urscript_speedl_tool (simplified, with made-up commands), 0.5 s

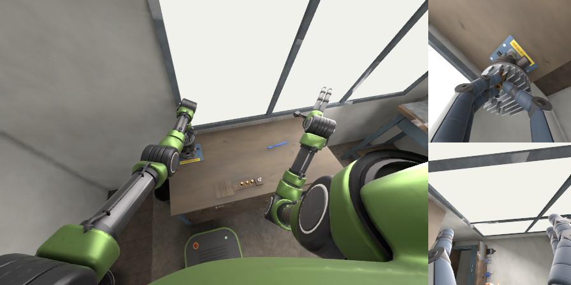R 487 494 561, 46 0 89, 0 -100 0, 126, tips 0 -87 139, 12 86 140, -12 85 140. L -162 754 578, 5 97 25, -61 22 -76, 1, tips 0 12 144, 12 -6 146, -12 -6 146. Base. Camera 1029, 0 82 57, 100 0 0

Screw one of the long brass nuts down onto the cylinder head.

right: speedl(in_tool([0.000, 0.000, 0.000, 0.00, 0.00, 0.00]), a=5)
right: rq_move(1)
right: set_thumb([0.000, 0.000, 0.000])
right: set_index([0.000, 0.000, 0.000])
right: set_middle([0.000, 0.000, 0.000])
left: speedl(in_tool([-0.004, -0.003, -0.001, -0.12, 0.33, 2.02]), a=5)
left: rq_move(254)
left: set_thumb([0.000, -0.002, 0.000])
left: set_index([0.000, 0.000, 0.000])
left: set_middle([0.000, 0.001, -0.002])
set_base([0.000, 0.000, 0.000])
